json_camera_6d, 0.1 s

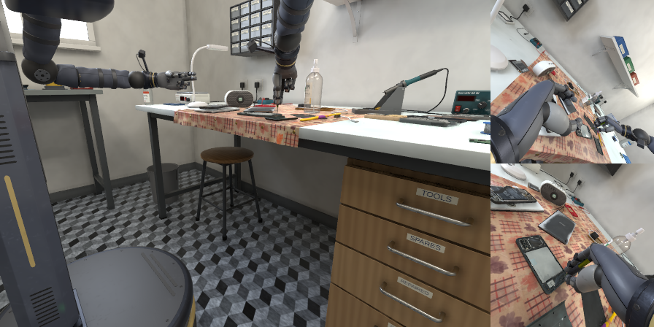R 113 -219 860, -3 89 45, 17 -44 88, 2, tips 15 37 124, 24 54 125, 6 54 125, -10 43 56, -22 42 51. L -229 -357 1012, 85 15 -50, -53 25 -81, 35, tips 15 -22 124, 24 -72 125, 6 -72 125, -10 -40 66, -22 -39 59. Base. Camera 856, 0 -96 -29
{"right": {"position": [0.113, -0.219, 0.860], "rotation": [-0.986, -0.102, 0.135, 0.166, -0.442, 0.881], "gripper": 0.002, "thumb": [0.015, 0.037, 0.124], "index": [0.024, 0.054, 0.125], "middle": [0.006, 0.054, 0.125], "ring": [-0.010, 0.043, 0.056], "little": [-0.022, 0.042, 0.051]}, "left": {"position": [-0.229, -0.357, 1.012], "rotation": [-0.004, -0.956, -0.292, -0.525, 0.250, -0.813], "gripper": 0.035, "thumb": [0.015, -0.022, 0.124], "index": [0.024, -0.072, 0.125], "middle": [0.006, -0.072, 0.125], "ring": [-0.010, -0.040, 0.066], "little": [-0.022, -0.039, 0.059]}, "base": [0.000, 0.000, 0.000]}

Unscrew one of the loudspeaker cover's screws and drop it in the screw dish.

{"right": {"position": [0.114, -0.211, 0.861], "rotation": [-0.998, -0.065, 0.011, 0.038, -0.435, 0.900], "gripper": 0.000, "thumb": [0.016, 0.048, 0.120], "index": [0.022, 0.045, 0.121], "middle": [0.006, 0.051, 0.123], "ring": [-0.010, 0.043, 0.056], "little": [-0.021, 0.042, 0.051]}, "left": {"position": [-0.228, -0.357, 1.013], "rotation": [-0.002, -0.957, -0.291, -0.525, 0.249, -0.814], "gripper": 0.035, "thumb": [0.016, -0.022, 0.124], "index": [0.024, -0.071, 0.125], "middle": [0.006, -0.072, 0.125], "ring": [-0.010, -0.040, 0.066], "little": [-0.021, -0.039, 0.059]}, "base": [0.000, 0.000, 0.000]}
